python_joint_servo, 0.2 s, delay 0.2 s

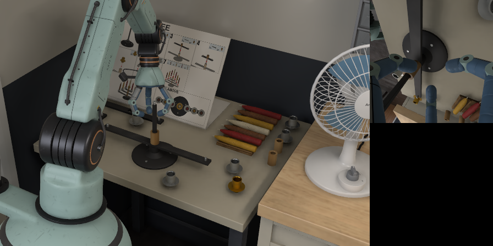R joints -13 29 99 -11 65 43, 395 64 98, -33 -21 -92, 88 -41 -22, 47, tips 0 -31 133, 27 16 133, -27 16 133. Torso joints 222. Base. Camera -848 -716 1039, 74 39 -55, 48 -88 2
arm.servo_j([-0.232, 0.500, 1.720, -0.187, 1.141, 0.748])
arm.gripper.move(0.047)
arm.move_thumb(0.000, -0.031, 0.133)
arm.move_index(0.027, 0.016, 0.133)
arm.move_middle(-0.027, 0.016, 0.133)
torso.move(0.222)
base.move(0.000, 0.000, 0.000)

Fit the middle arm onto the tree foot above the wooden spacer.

arm.servo_j([-0.311, 0.564, 1.613, -0.135, 0.995, 0.603])
arm.move_middle(-0.027, 0.015, 0.133)
